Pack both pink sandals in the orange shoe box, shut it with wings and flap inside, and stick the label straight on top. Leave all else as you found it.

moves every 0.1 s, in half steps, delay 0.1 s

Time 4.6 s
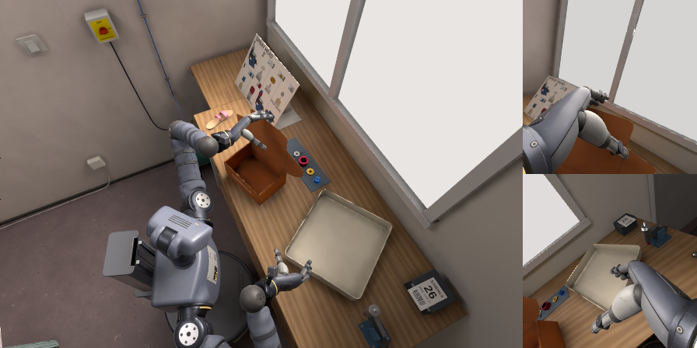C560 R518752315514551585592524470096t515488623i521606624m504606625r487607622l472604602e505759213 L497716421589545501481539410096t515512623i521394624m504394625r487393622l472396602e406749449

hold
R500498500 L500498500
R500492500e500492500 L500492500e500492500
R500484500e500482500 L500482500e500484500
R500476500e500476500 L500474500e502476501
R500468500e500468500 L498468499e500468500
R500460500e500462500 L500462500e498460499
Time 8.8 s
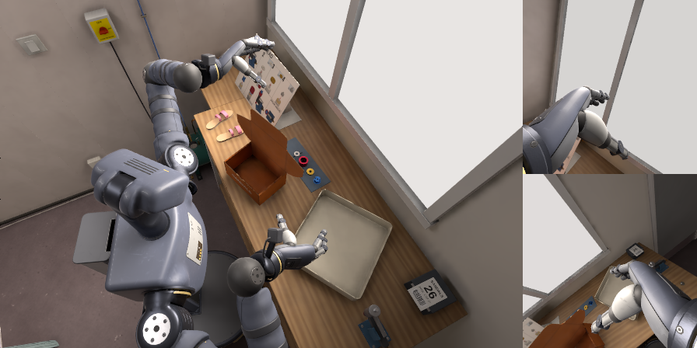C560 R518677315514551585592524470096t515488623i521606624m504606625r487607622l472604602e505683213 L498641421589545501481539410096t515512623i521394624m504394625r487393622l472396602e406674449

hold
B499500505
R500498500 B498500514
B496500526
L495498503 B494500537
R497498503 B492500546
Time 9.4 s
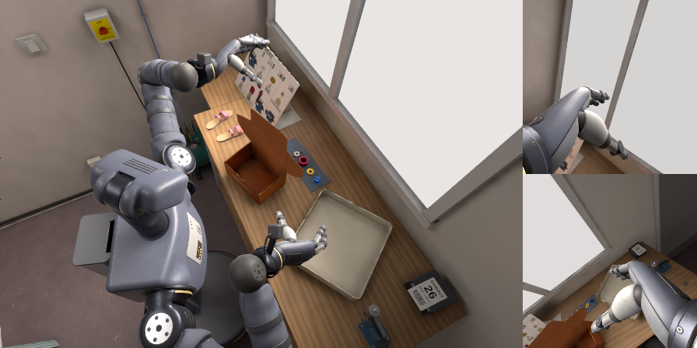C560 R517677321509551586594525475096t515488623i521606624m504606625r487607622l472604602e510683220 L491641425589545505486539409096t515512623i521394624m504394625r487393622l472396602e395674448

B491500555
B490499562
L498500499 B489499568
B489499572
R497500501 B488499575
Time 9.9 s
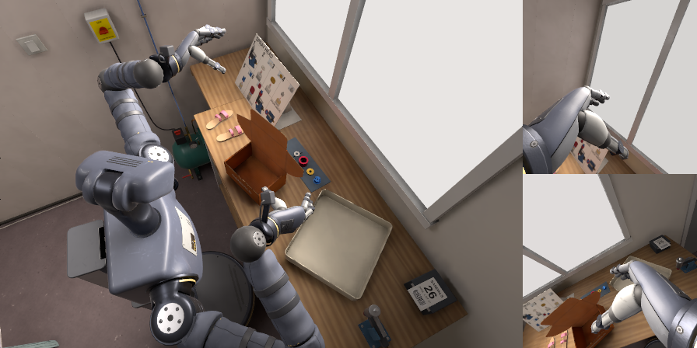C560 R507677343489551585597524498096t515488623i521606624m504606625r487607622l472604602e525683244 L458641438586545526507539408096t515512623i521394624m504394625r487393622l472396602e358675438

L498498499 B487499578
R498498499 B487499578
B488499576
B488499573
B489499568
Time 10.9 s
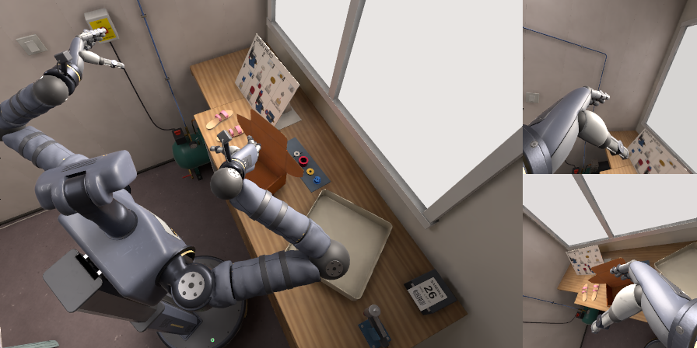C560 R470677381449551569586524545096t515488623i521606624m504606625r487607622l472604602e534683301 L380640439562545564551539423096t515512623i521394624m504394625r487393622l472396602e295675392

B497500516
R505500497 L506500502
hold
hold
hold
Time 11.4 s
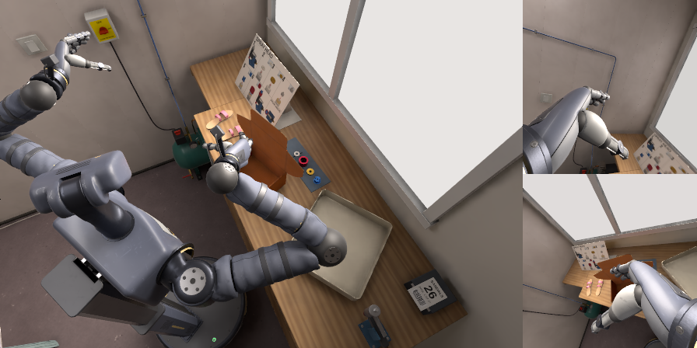C560 R467677382446551567584524549096t515488623i521606624m504606625r487607622l472604602e534683304 L374641438559545567554539426096t515512623i521394624m504394625r487393622l472396602e292674389

hold
hold
hold
Li501500500r500511501l500502501
Li502500500m501500500r500542494l502524507
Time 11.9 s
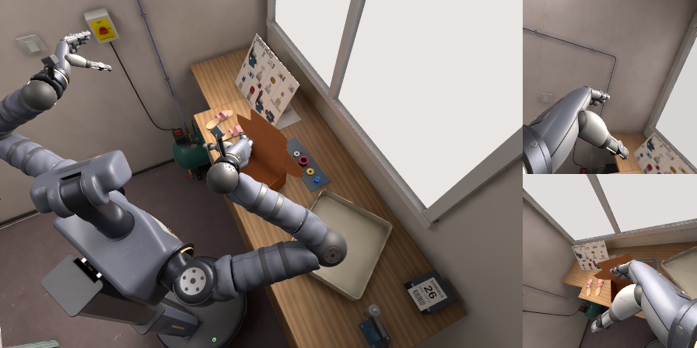C560 R467677382446551567584524549096t515488623i521606624m504606625r487607622l472604602e534683304 L374641438559545567554539426096t515512623i521394624m504394625r487396622l472396603e292674389

Li502500500m502500500r502563467l506554496
Lr503549448l507560468
Ll505537455
Ll501510466
Ll500500486
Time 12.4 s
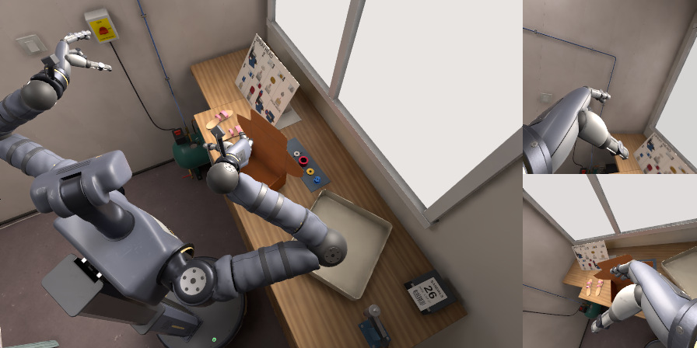C560 R467677382446551567584524549096t515488623i521606624m504606625r487607622l472604602e534683304 L374641438559545567554539426096t515512623i523394624m506394625r490460571l479462566e292674389

Lr500500498l500498495
Lr500500496l500499497
Ri501500500r500489501l500498501
Ri502500500m501500500r500458494l502476507
Ri502500500m502500500r502437467l506446496
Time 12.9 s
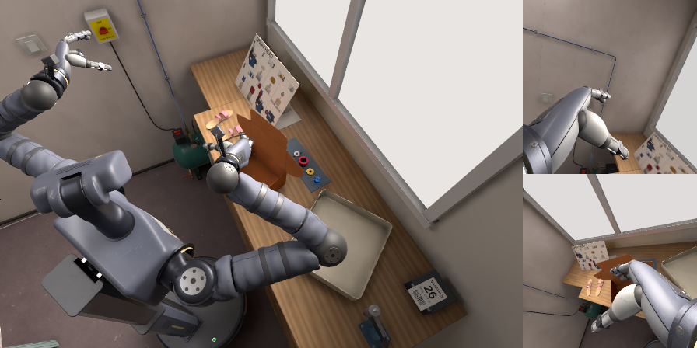C560 R467677382446551567584524549096t515488623i522605624m504606625r487589622l472597606e534683304 L374641438559545567554539426096t515512623i523394624m506394625r490460567l478461560e292674389

Rm502500500r503451448l507440468
Rl505463455
Rl501490466
Rl500500486
Rr500500498l500502495 Lt500499500i500502500m500501500
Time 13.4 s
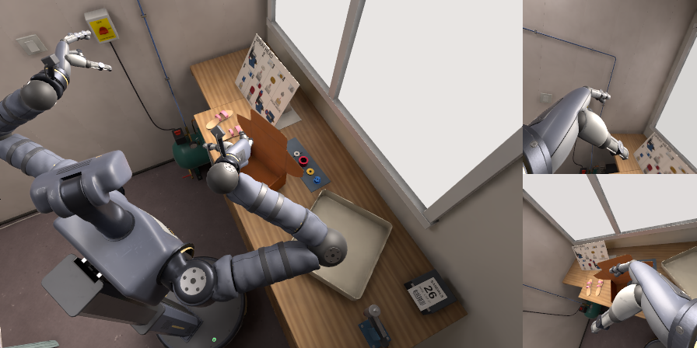C560 R467677382446551567584524549096t515488623i523606624m506606625r490540571l478538563e534683304 L374641438559545567554539426096t515512623i523394624m506394625r490460567l478461560e292674389

R494502500499498504500r500501496l500501497 L499504508499500497500t500491501i500512501m500509500
R485504499499496510500 L499508521494500494500t500488501i501515501m500512500
R472506501495492522500r500500498 L500518544487500487500t500486501i501513500m500512500
R456512500491486533500r500500499 L502532570481500481500t500489500i500505500m500512500
R443514500490480543500 L504544590476498477500t500496500i500505500m500505500
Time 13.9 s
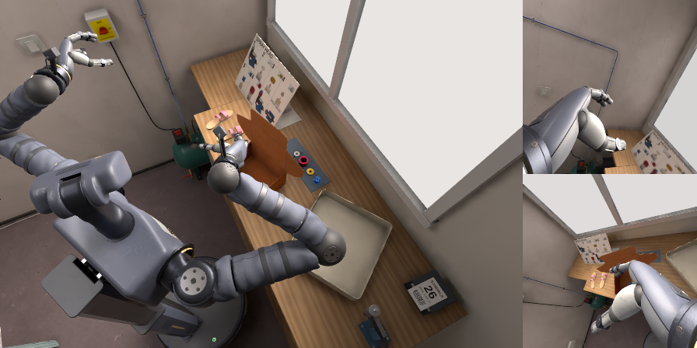C560 R460678382434544562576539553096t515488623i523606624m506606625r490540567l478539560e534687306 L375645447564545563557527422071t515496625i524411625m506409625r490460567l478461560e295680396

R435514500489478551500 L508556604472498476500t500496500m500505500e522538543
R432508495486478556500 L514568604471496478500t500495500m500501500r500499499l501500499e516526528
R436502490486480556500 L517574596473496479500t501486499i499505500m500505499r500500498l501500498e519524532
R444494486486480556500 L521580589474496483500t500497500i500502500m500502500r500500499l500500499e529536541
R450490486483482558500 L528584583475494486500t500503500i500499500r500500501l500500501e544552552
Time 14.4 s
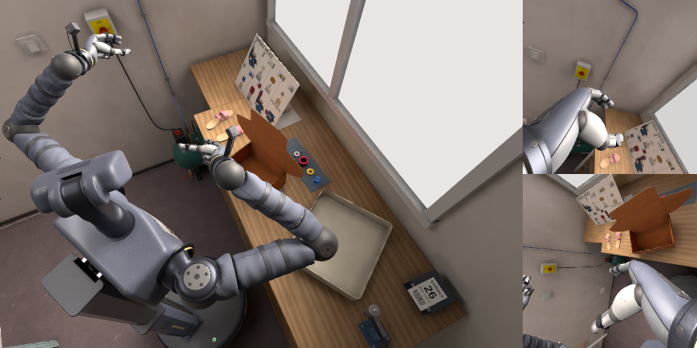C560 R441678379410509543534575557096t515488623i523606624m506606625r490540566l478539560e532701312 L379663473572547552561494421054t516485624i523417625m506415625r490460565l479461559e301690406

R458484488481484557500 L533590578476494490500r500500501l500500501e551560555
R464480488481484557500 L537594573477494493500
R473474487481484557500 L541598566478494495500
R480470485481484557500 L543600556480496496500
R488470486479486558500 L545600548482496498500
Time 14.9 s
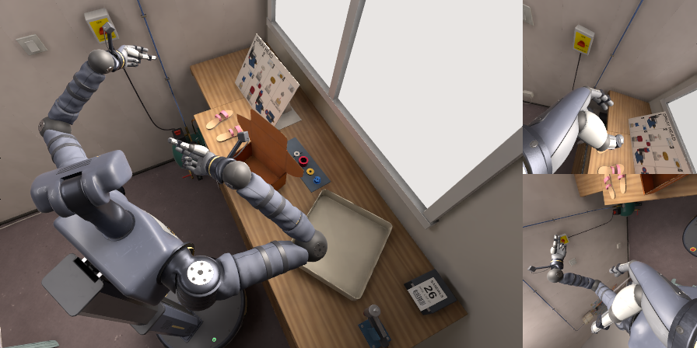C560 R432670376412465532480588542096t515488623i523606624m506606625r490540566l478539560e527718315 L390690493573552544563473427061t515491624i524415625m506415625r490460566l479461560e315705418

R493468489477486558500 L549602543482496503500
R502466492477486556500 L550604540484496505500
R512466496477488556500 L551606536485496506500
R518468497477488556500 L552608528487496506500e550538514
R524470497477488556500 L552608521489496509500e551534512
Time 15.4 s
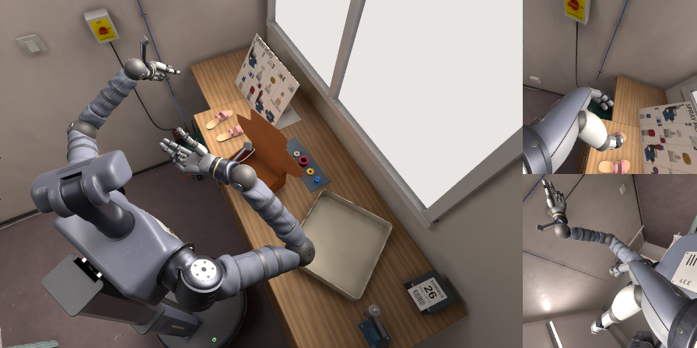C560 R435660374437430534432570519096t515488623i523606624m506606625r490540566l478539560e520733314 L404720503569562538567465434061t515491624i524415625m506415625r490460566l479461560e330718424

R532472500477488556500 L551608517489498513500
R539474504477488556500 L553608513492500516500
R546480509477488558500 L554610509496500518500
R551484511477488558500 L553612507498500520500
R555490512477488556500 L553610507501502523500e563530502
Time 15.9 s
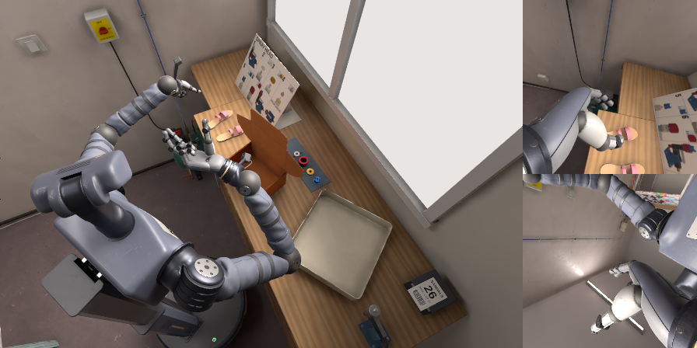C560 R448653376476415547403526498096t515488623i523606624m506606625r490540566l478539560e510748312 L418751506558574534572472437061t515491624i524415625m506415625r490460566l479461560e346728426

R559496513477490556500 L553608507508506528500e565526500
R563502514479490556500 L551606506511508531500e567528495
R567508514479488556500 L546602507513508530500e568528491
R570518517479488558500 L535590507515508524500
R570526517479490558500 L523576506511506518500
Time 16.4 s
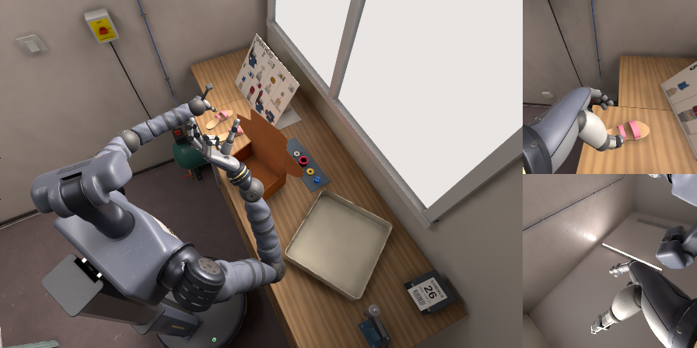C560 R467655381515425564405470487096t515488623i523606624m506606625r490540566l478539560e497760307 L431780508540583538571498430061t515491624i524415625m506415625r490460566l479461560e364735424

R570534517479490556500 L510556501507504511500
R571540515481490557500 L502534501
R571548515481492559500 L498518499
R571556515481492559500 L500508500
R570566512483492560500
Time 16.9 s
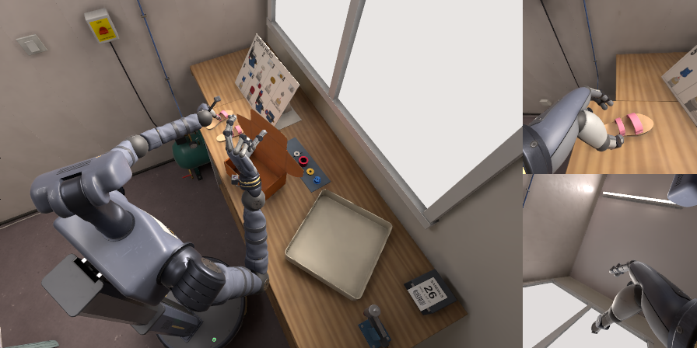C560 R488668386542455579437423489096t515488623i523606624m506606625r490540566l478539560e483769299 L432789509537584540570504429061t515491624i524415625m506415625r490460566l479461560e369738422

R568574510483494560500
R563580508483496560500
R559586505484496560500
R555594499485496558500
R550600495485498558500
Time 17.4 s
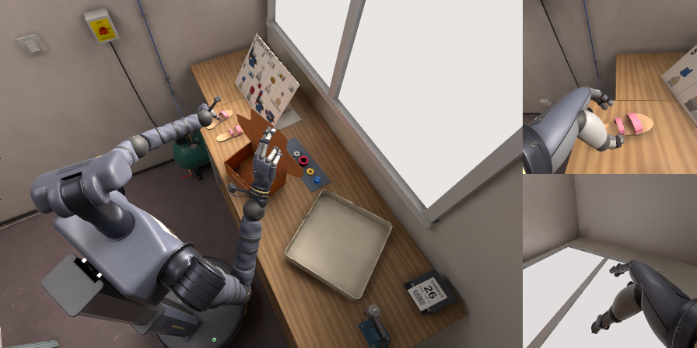C560 R506693388552495585490401501096t515488623i523606624m506606625r490540566l478539560e468774291 L432789509537584540570504429061t515491624i524415625m506415625r490460566l479461560e369738422

R545604492486500561500
R538608487486500561500e447504468
R528610484487502559500e451502465
R524612478488504557500e447500468
R518604477488504551500
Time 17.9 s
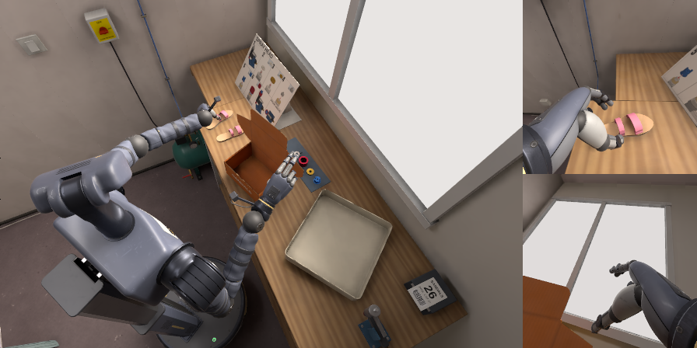C560 R516725384544533584545411512096t515488623i523606624m506606625r490540566l478539560e452775282 L432789509537584540570504429061t515491624i524415625m506415625r490460566l479461560e369738422

R513592479489504545500e476498469
R509572484493502535500e502498469
R508548488494502523500e518498472
R504524493496502513500e516498482
R501508498
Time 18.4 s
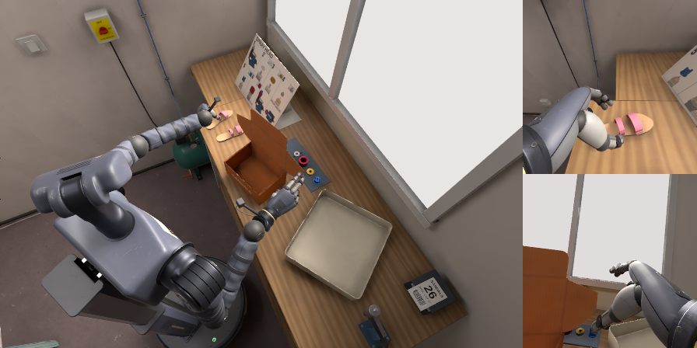C560 R518742379533550580569429516096t515488623i523606624m506606625r490540566l478539560e452775275 L432789509537584540570504429061t515491624i524415625m506415625r490460566l479461560e369738422

hold
hold
hold
hold
L503506503t500496500i500504500m501504500
L506516506500498500500t500491500r500500499l500500499
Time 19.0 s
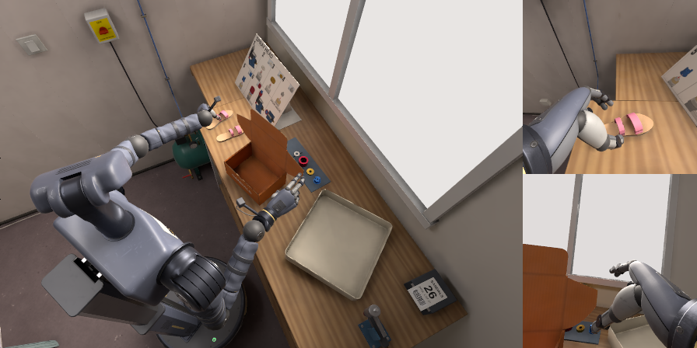C560 R518743379533550580569429516096t515488623i523606624m506606625r490540566l478539560e452775275 L432789509537584540570504429061t515491624i524415625m506415625r490460566l479461560e370738422

L507528511t500497500m500503500r499500500l501500500
L509536511t500491499i500505500m500505499r500500499l500500499
L506538508t500502500i500501500m499500500r500500501l500500501
L503536503i500499500m500499500
L500526500
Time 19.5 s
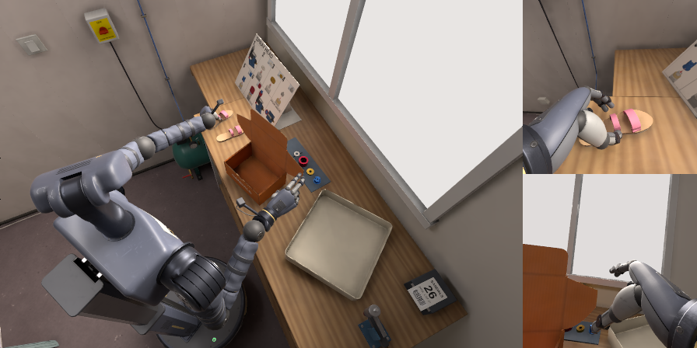C560 R518743379533550580569429516096t515488623i523606624m506606625r490540566l478539560e452775275 L434798511536584541571503429049t515484624i524421625m506420625r490460566l479461559e378739420

L500516500
hold
hold
hold
Lt500495500i500504500m500504500
L498500499i500505500m500505500
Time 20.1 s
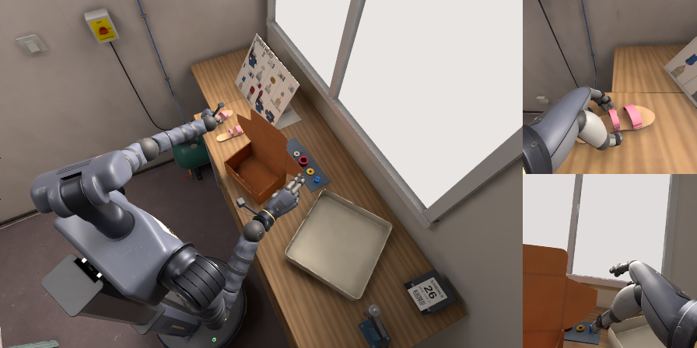C560 R518743379533550580569429516096t515488623i523606624m506606625r490540566l478539560e452775275 L434801511536584541571504429053t515487624i524419625m506419625r490460567l479461560e379740420

Lt500495500i500505500m500505500
Lt500496500i500505500m500505500
Lt500501500i500505500m500505500
Li500505500m500505500
Li500505500m500505500
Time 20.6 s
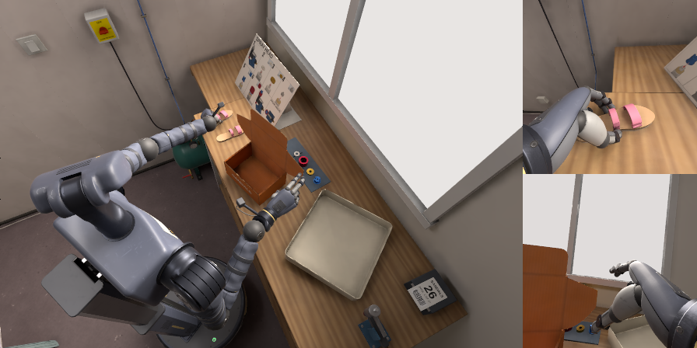C560 R518743379533550580569429516096t515488623i523606624m506606625r490540566l478539560e452775275 L434801511536584541571504429040t515483624i524427625m506427625r490460567l479461560e379740420

Li500505500m500505500
Li500505500m500505500
Li500499500m500505500
Lt500495500i500502500m500501500r500500499l500500499
Lt500487499i499505499m499503499r500500498l500500498
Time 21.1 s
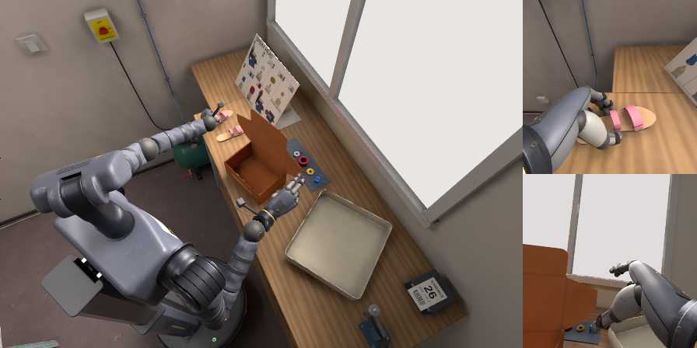C560 R518742379533550580569429516096t515488623i523606624m506606625r490540566l478539560e452775275 L434801511536584541571504429038t515485625i524431626m507432626r490460566l479461560e379740420

Lt501481497i499509498m499506498r500500497l501500497
Lt501481496m499507497r500500497
Lt501481496i499511497m500510496r500500497l501499497
L498494499t501485497i499510498m500509497r500500497
L497482497t501488498i499508498m500507498r500500497l500500498
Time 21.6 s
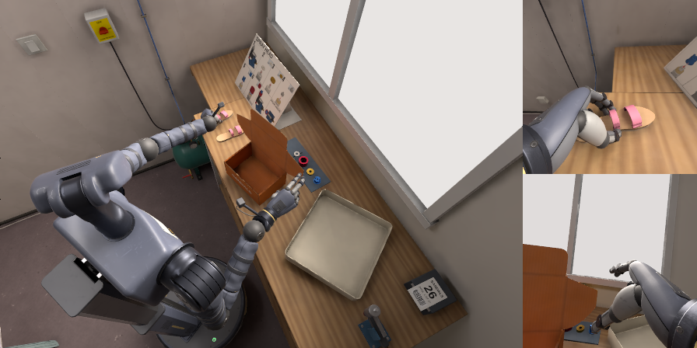C560 R518743379533550580569429516096t515488623i523606624m506606625r490540566l478539560e452775275 L434801511536584541571504429032t515480624i524434625m506433625r490460562l479460556e378740420

L494460494500502500500r500500497l500500498
L489442490500508500500l500500498e443488515
L482424484500516500500t501487498r500499497l500499498e420482518
L479414474502522501500t501485497i499507498m500506498l500499498e409478514
L483420455501526503500t501484497m500507498e409478508
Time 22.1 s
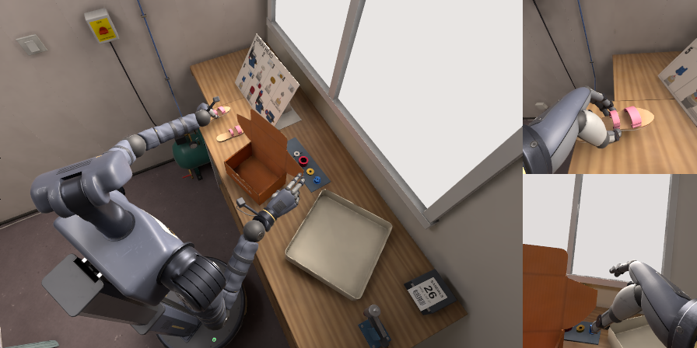C560 R518743380533550580569429516096t515488623i523606624m506606625r490540566l478539560e452775274 L430784507540584537563505422030t515479624i524435625m506434625r490460558l479459552e361737423

L491432436501530503500t501483497i499508498r499499499l500499499
L507450416501532503500l500499499
L518464401499532502500r500499499
L525474390499534502500
L531480386501534503500t502486497m499508497r500498499e460492493
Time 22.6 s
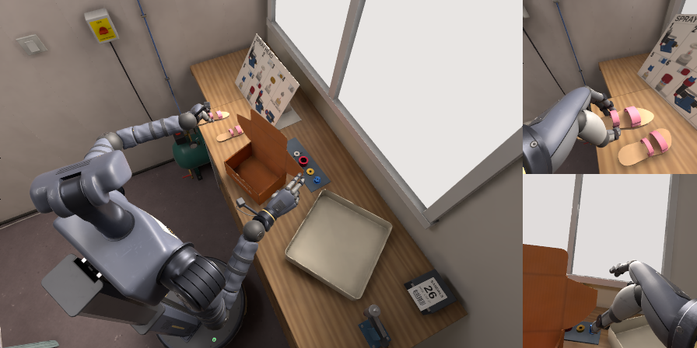C560 R518743379533550580569429516096t515488623i523606624m506606625r490540566l478539560e452775274 L432771483547585525538507408028t515478624i524435625m507434625r490459556l478458551e342733422

L536484385501536503500e470492494
L539484389502538501500e481496494
L544484390501538503500e490500497
L550486392501540503500e504502501
L560488400501544503500
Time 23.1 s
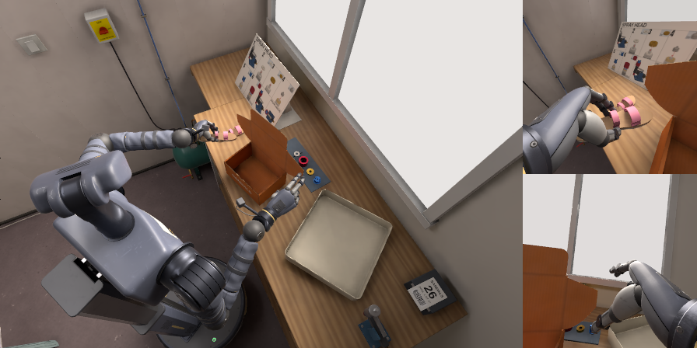C560 R517743379533550580569429516096t515488623i523606624m506606625r490540566l478539560e452775275 L443767452551585510503509401027t516478624i524436625m506435625r490457556l478458551e339733421

L569492407501548503500
L580498417501552503500
L591502429501554504500e556502514
L602506445503556505500e570496519
L608512460503556503500t500485497m500506498e579492517
